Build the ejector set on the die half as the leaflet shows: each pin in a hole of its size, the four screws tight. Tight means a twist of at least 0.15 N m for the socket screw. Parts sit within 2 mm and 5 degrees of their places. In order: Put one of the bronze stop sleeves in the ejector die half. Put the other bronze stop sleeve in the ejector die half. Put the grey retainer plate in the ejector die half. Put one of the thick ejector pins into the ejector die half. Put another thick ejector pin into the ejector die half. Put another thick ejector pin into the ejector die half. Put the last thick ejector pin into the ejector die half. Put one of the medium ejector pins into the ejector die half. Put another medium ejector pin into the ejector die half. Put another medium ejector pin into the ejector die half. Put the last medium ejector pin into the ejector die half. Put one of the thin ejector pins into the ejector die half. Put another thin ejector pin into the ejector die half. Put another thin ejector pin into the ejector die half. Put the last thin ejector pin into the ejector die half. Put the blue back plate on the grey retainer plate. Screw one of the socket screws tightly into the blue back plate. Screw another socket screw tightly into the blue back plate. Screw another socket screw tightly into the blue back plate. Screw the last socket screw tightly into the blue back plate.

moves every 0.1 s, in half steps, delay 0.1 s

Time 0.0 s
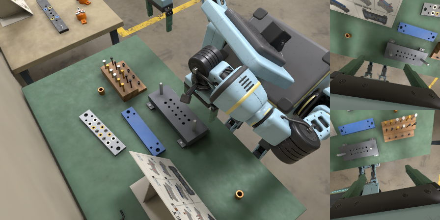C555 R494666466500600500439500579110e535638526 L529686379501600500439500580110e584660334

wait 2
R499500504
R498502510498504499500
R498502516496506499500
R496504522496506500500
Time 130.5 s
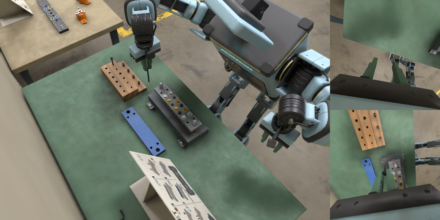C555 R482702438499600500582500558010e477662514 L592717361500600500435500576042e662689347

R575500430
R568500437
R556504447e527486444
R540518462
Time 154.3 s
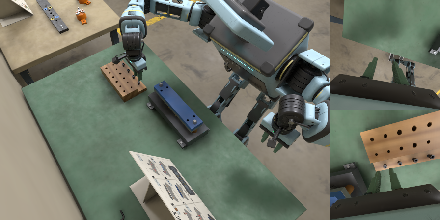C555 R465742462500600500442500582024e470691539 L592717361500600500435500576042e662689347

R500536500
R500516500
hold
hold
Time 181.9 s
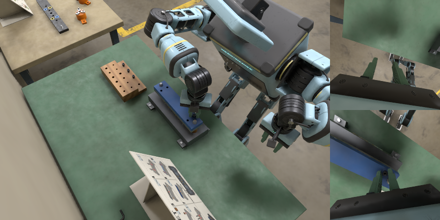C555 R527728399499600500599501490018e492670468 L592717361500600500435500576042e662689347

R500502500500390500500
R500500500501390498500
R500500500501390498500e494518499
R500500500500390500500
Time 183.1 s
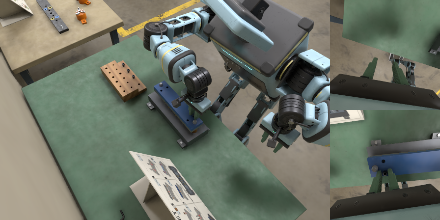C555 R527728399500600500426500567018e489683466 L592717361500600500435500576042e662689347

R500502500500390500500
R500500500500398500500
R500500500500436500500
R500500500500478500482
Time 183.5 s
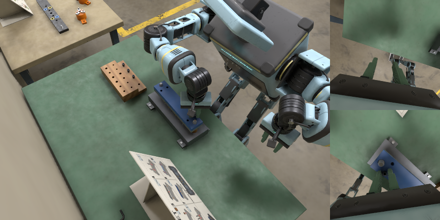C555 R527728399500600500400500497018e488686465 L592717361500600500435500576042e662689347

hold
hold
hold
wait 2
R498500499500548500500
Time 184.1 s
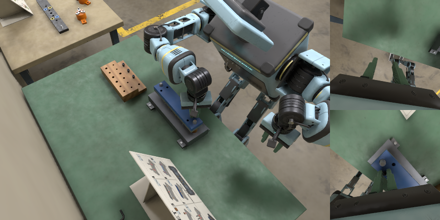C555 R527728399500600500400500493011e488686465 L592717361500600500435500576042e662689347

R498500499500598500500e500486504
R498500499500614500500
R498500499500614500500
R500500500499616502500
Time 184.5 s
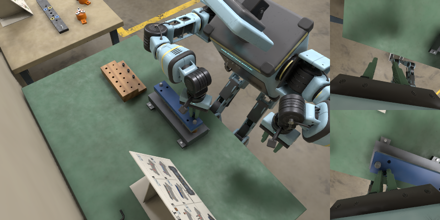C555 R527728399500600500412500548011e489684465 L592717361500600500435500576042e662689347

R500500500501616503500e505476504
R500500500502614501500
R500500500500614500500
R500500500500616500500
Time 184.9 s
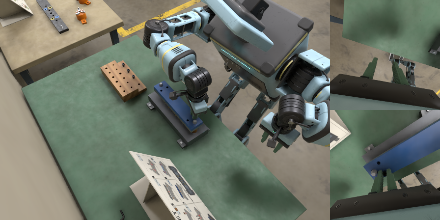C555 R527728399500600500480500598011e489680466 L592717361500600500435500576042e662689347

R500500500500614500500
R501500498500614500500e506474505
R501500498502614501500
R501500498501614503500
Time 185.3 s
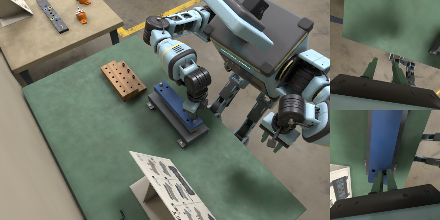C555 R527728400500600500563500578011e490676467 L592717361500600500435500576042e662689347

R501500498499614502500
R501500498499616502500
R501500498499616502500
R501500498499612502500e511472505
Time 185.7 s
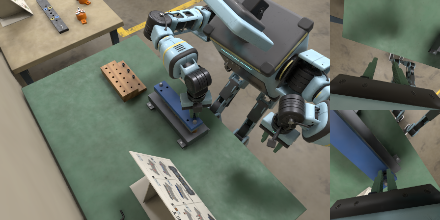C555 R527729400500600501600500502011e492672468 L592717361500600500435500576042e662689347

R500500500500614500500
R500500500500616500500
R500500500501616503500e516472503
R500500500502616501500
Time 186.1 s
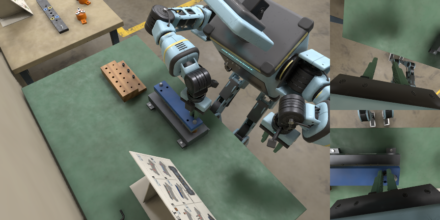C555 R527729399500600500567500426011e494667469 L592717361500600500435500576042e662689347

R500500500500608500500e521468501
R500500500500568500500
R500500500
hold
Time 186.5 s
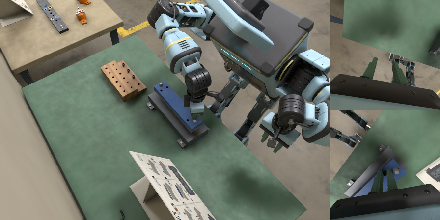C555 R527729399500600500502500400012e497661469 L592717361500600500435500576042e662689347

hold
R500500500500548500500
R500500500500586500500
R500500500502564501500
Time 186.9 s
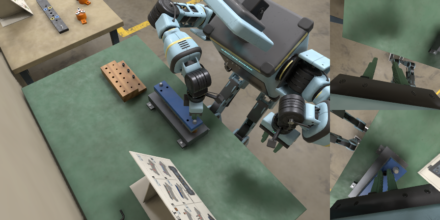C555 R527729399500600500486500401012e498660469 L592717361500600500435500576042e662689347

hold
R500500500500504500500
hold
hold
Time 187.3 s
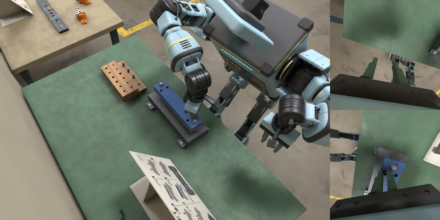C555 R527729399500600501459501409011e500658469 L592717361500600500435500576042e662689347

R500500500500524500500
R500500500500544500500
R500500500500532500500
R500500500500512500500
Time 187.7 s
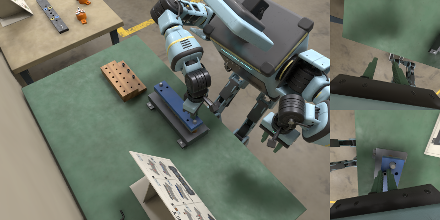C555 R527729399500600500443500418012e501656470 L592717361500600500435500576042e662689347

hold
hold
R500500500500456500510
R500498500500410500506
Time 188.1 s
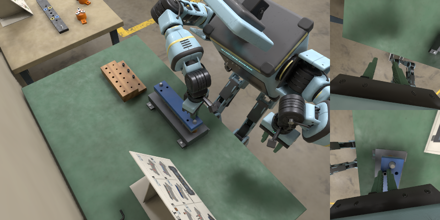C555 R527729399500600500444500417014e501656470 L592717361500600500435500576042e662689347

R500498500500394500500
R504498500500392500500
R500500500500394500500
R500500500500394500500e486524496
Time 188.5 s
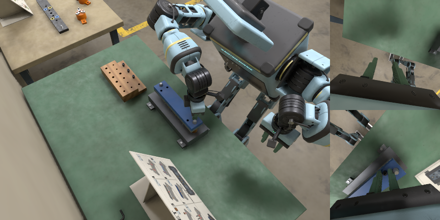C555 R527728399500600500520501402017e497662469 L592717361500600500435500576042e662689347

R500500500499394497500
R500498500501394498500
R498498499500392500500
R500498500500400500500e492516498
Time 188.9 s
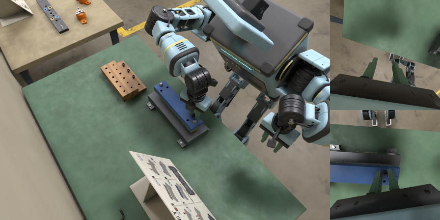C555 R527728399500600501585501447017e493668468 L592717361500600500435500576042e662689347

R500500500500440500500
R500500500498478499483
hold
hold
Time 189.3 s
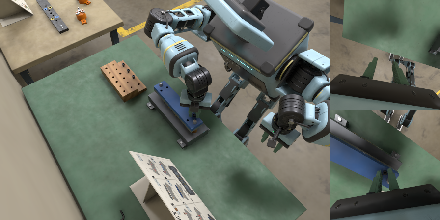C555 R527728399500600500598500482017e492670468 L592717361500600500435500576042e662689347

hold
hold
hold
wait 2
R500500500502546501500
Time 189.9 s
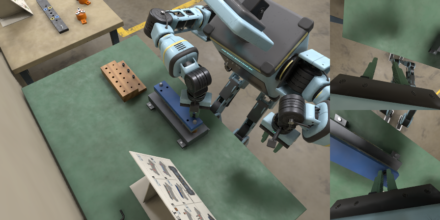C555 R527728399500600500598500482011e492670468 L592717361500600500435500576042e662689347

R500500500502590501500
R500500500500606500500
R500500500500608500500e515470505
R500500500501606503500
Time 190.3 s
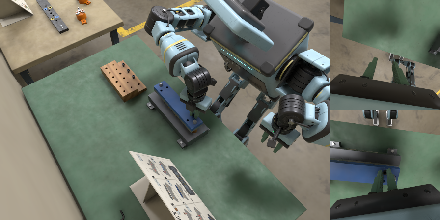C555 R527728399500600500576500435012e493667469 L592717361500600500435500576042e662689347

R500500500501606503500
R500500500500606500500
R500500500500602500500
R500500500500564500500
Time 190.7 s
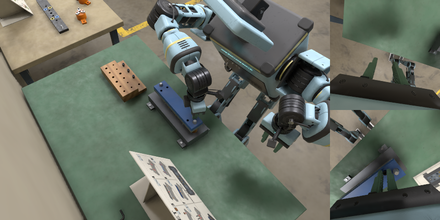C555 R527728399500600500506500400012e497661469 L592717361500600500435500576042e662689347

hold
hold
hold
R500500500502500501510
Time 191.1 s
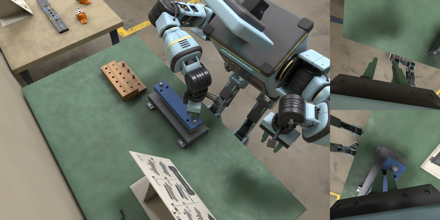C555 R527728399500600500478500402012e498659470 L592717361500600500435500576042e662689347

R500500500502500501506
R500500500500500500500
hold
R496488503
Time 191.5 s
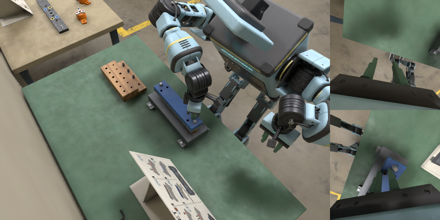C555 R527728399500600500478500402018e498659469 L592717361500600500435500576042e662689347

R492470507
R485468517500484500506
R476482526500456500500
R465494537500432500500
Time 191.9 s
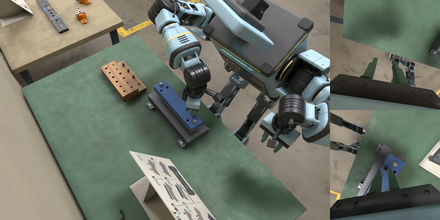C555 R525723401500600500483500401018e497658472 L592717361500600500435500576042e662689347

R454498547501418498500
R448500553501414498500
R447500557500412500500
R447500557500412500500
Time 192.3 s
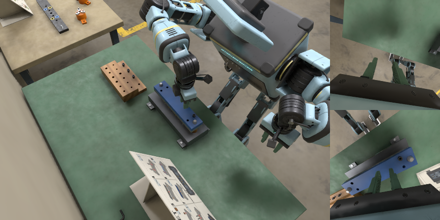C555 R516722411500600500540500408024e487662482 L592717361500600500435500576042e662689347

R446502554500412500500
R446502554500410500500
R447500555500412500500
R447500557500412500500e473526562
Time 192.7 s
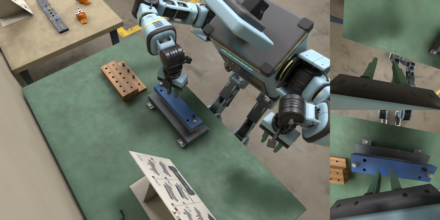C555 R504722423500600500589500453024e477669496 L592717361500600500435500576042e662689347

R447500557500410500500e478520565
R447500555500412500500
R446502554502412501500
R445502556500410500500
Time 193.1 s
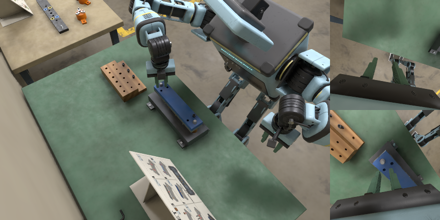C555 R492722436500600500598500518024e472675510 L592717361500600500435500576042e662689347

R447500557500410500500
R445500556500412500500e495522557
R446500554500410500500e499516557
R446500554500410500500
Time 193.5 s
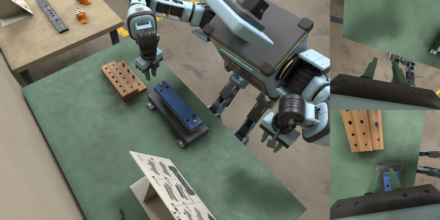C555 R480723448500600500565500576024e470681524 L592717361500600500435500576042e662689347

R445500556502412501500
R445502556502412501500
R448502553500410500500
R454502547500412500500e507514541
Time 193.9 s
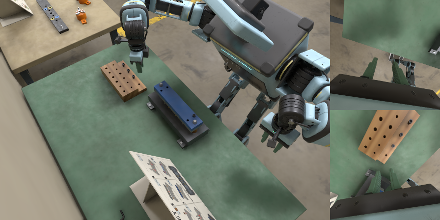C555 R468723461500600500504500600024e470686535 L592717361500600500435500576042e662689347

R462506537500414500500e506510529
R470518530500434500500e505514527
R474538527500466500500e506518529
R479554521
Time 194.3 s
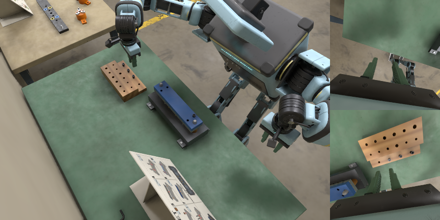C555 R459725469500600500446500584024e471689543 L592717361500600500435500576042e662689347

R490564511
R499568502
R500570500
R498564499
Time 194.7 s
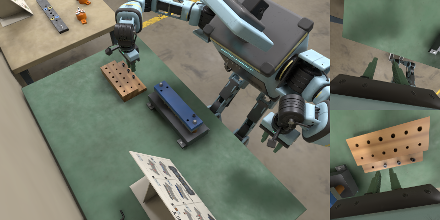C555 R457738472500600500443500582024e472695547 L592717361500600500435500576042e662689347

R500554500499498502500
R500536500
R500516500500500500500
hold
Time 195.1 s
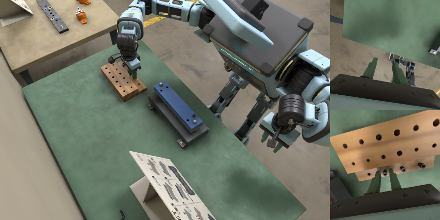C555 R456750472500600500442500581024e472699548 L592717361500600500435500576042e662689347

hold
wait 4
R502498501
R504496502
R502496501
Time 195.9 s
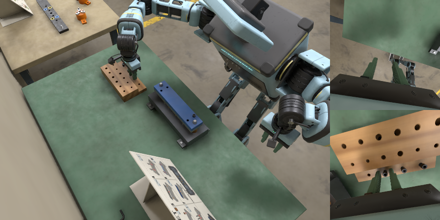C555 R457750472500600500442500582024e472699548 L592717361500600500435500576042e662689347

R500498500500500500476
hold
hold
hold
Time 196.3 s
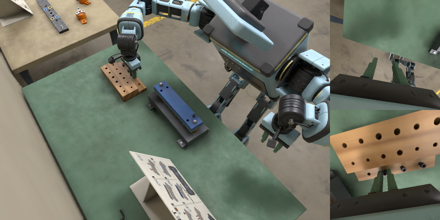C555 R457750472500600500442500582012e472699548 L592717361500600500435500576042e662689347

R500496500
R500478500
R500454500
R500424500e503472495
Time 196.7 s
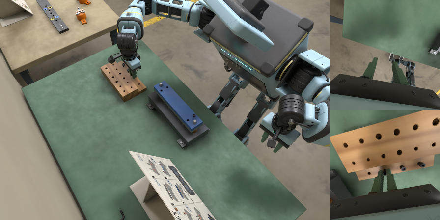C555 R457748472500600500442500582011e472698548 L592717361500600500435500576042e662689347

R501402498e501460489
R504392495
R513402486500496500500
R534432461500472500500
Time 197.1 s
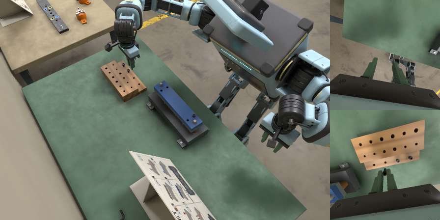C555 R457728472500600500442500582011e472691546 L592717361501600500435500576042e662689347

R556464438503448499500
R569486424502438501500
R573498420500438500500e490484427
R574502418498438499500e495482418
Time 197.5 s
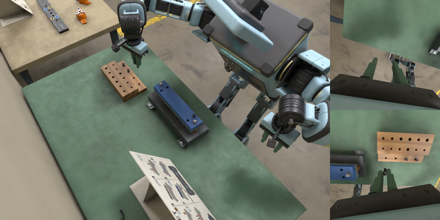C555 R468718460499600500419499559011e470686533 L592717361500600500435500576042e662689347

R574502420498438499500e498486415
R573502422501440498500e503488415
R568502426500444500500
R548504445500458500500
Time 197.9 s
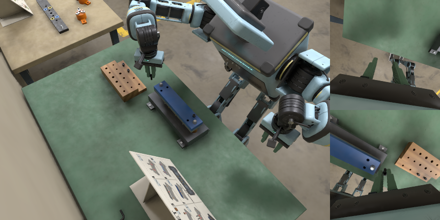C555 R484718442500600501401500515011e469682515 L592717361500600500435500576042e662689347

R529508467498470499500
R515520483498486499500
R509528491
R504520495500500500500
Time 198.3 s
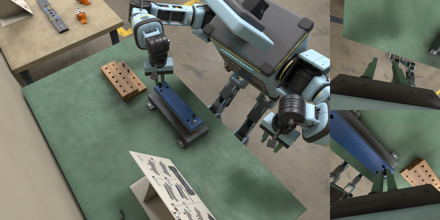C555 R492720433500600500400500491011e470683505 L592717361500600500435500576042e662689347

hold
hold
R499500502
hold
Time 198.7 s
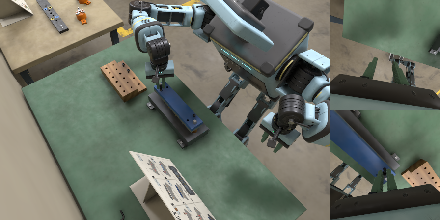C555 R493723433500600500400500491011e470684504 L592717361500600500435500576042e662689347

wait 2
R502502501
R502504501
R502510501
R502516501
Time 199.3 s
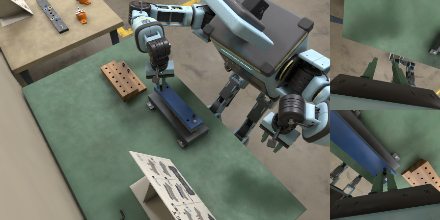C555 R493723433500600500400500492011e470685505 L592717361500600500435500576042e662689347

R500518500
R500516500
R500514500
R500510500
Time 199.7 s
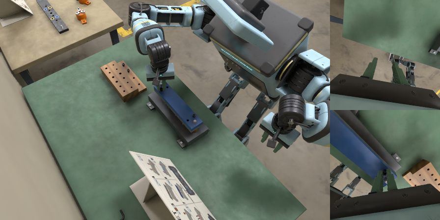C555 R493727433500600500400500491011e469686505 L592717361500600500435500576042e662689347

R501508498
hold
hold
R500508500500548500500e502492501
R500508500500596500500e502486505
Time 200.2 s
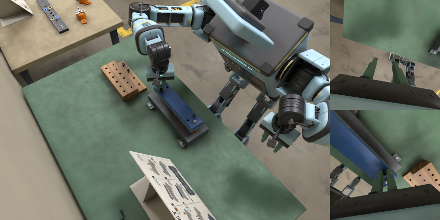C555 R493727433500600500400500496011e469687505 L592717361500600500435500576042e662689347

R500508500500612500500e503486504
R500508500500614500500
R500508500501616498500
R500508500501616498500
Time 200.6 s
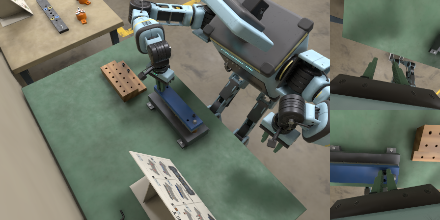C555 R493727433499600500430500571011e470683506 L592717361500600500435500576042e662689347

R502508501502616501500e504484502
R503508499502616501500e504482500
R502508501500614500500e504486502
R502508501500614500500e503488504
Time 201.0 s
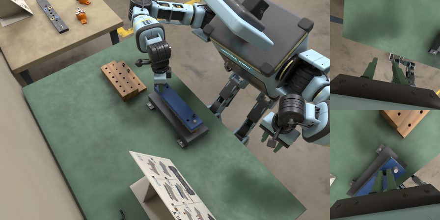C555 R493727433499600500510500600011e471680506 L592717361500600500435500576042e662689347

R502508501501614498500e504486500
R502508501501616498500e505482503
R502508501500616500500e506482501
R502508501502616501500e504486500
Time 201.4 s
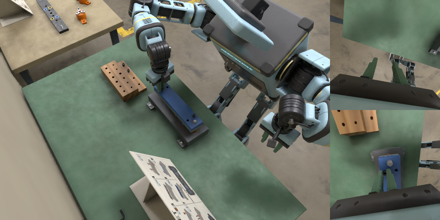C555 R493727433500600500582500557011e472676507 L592717361500600500435500576042e662689347

R502508501500616500500e506482501
R502508501500616500500
R502508501503614499500
R502508501503614499500
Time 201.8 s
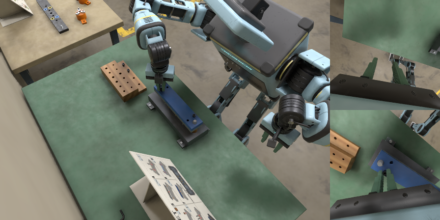C555 R493727433499600500597501475011e473672508 L592717361500600500435500576042e662689347

R502508501500616500500e510478498
R502508501500616500500e511476501
R502508501503616499500e511476501
R502508501503614499500
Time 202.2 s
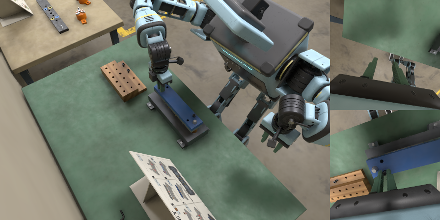C555 R493727433499600500543500410011e475668508 L592717361500600500435500576042e662689347

R502508501500614500500
R504506502500616500500
R503506504503616499500e514474498
R503506504503608499500
